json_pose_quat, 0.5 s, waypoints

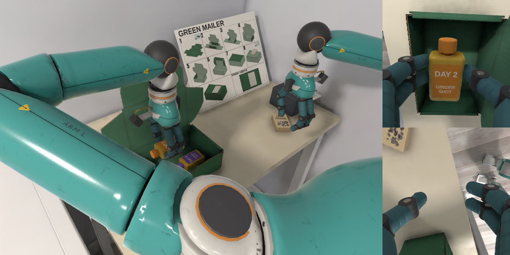R 484 -103 134, 0 0 -100, -97 -25 0, 48, tips 0 -33 145, 12 32 147, -12 32 147. L 427 258 136, 1 1 -100, 89 46 2, 37, tips 0 27 145, 12 -27 146, -12 -27 146. Base. Camera -85 291 617, 76 -15 -64, -18 -98 2
{"right": {"position": [0.484, -0.103, 0.134], "rotation": [0.001, 0.791, -0.612, -0.002], "gripper": 0.048, "thumb": [0.000, -0.033, 0.145], "index": [0.012, 0.032, 0.147], "middle": [-0.012, 0.032, 0.147]}, "left": {"position": [0.427, 0.258, 0.136], "rotation": [0.002, 0.522, 0.853, 0.008], "gripper": 0.037, "thumb": [0.000, 0.027, 0.145], "index": [0.012, -0.027, 0.146], "middle": [-0.012, -0.027, 0.146]}, "base": [0.000, 0.000, 0.000]}

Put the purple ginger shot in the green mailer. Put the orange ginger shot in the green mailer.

{"right": {"position": [0.518, -0.120, 0.122], "rotation": [0.002, 0.877, -0.481, -0.002], "gripper": 0.070, "thumb": [0.000, -0.044, 0.145], "index": [0.012, 0.043, 0.147], "middle": [-0.012, 0.043, 0.147]}, "left": {"position": [0.435, 0.264, 0.050], "rotation": [0.001, 0.518, 0.856, -0.001], "gripper": 0.022, "thumb": [0.000, 0.015, 0.142], "index": [0.012, -0.017, 0.144], "middle": [-0.012, -0.016, 0.144]}, "base": [0.000, 0.000, -0.001]}
